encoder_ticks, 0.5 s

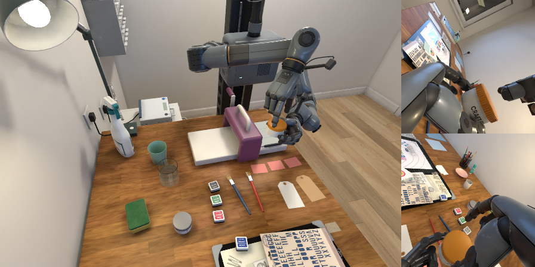R joints 98 53 -68 95 71 -115 113, 626 -149 1027, 6 4 -100, 53 -85 0, 52, tips 17 0 123, 28 93 125, 6 44 75, -13 40 67. L joints 36 13 -25 87 -121 20 -103, 629 -145 958, 11 -97 20, -98 -8 15, 33, tips 18 -11 124, 26 -75 125, 6 -45 64, -14 -43 57. Torso joints 462. Camera 1111 -514 1446, -73 16 -67, 22 98 0
3161,2647,1278,3130,2858,738,3339,52,17,0,123,28,93,125,6,44,75,-13,40,67,2460,2196,1759,3035,670,2272,872,33,18,-11,124,26,-75,125,6,-45,64,-14,-43,57,462

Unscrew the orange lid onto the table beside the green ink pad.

3161,2647,1278,3131,2858,738,3339,96,17,-13,122,29,105,124,6,104,125,-13,40,67,2460,2196,1759,3036,669,2273,872,17,22,-47,116,23,-41,113,6,-45,64,-13,-43,57,462
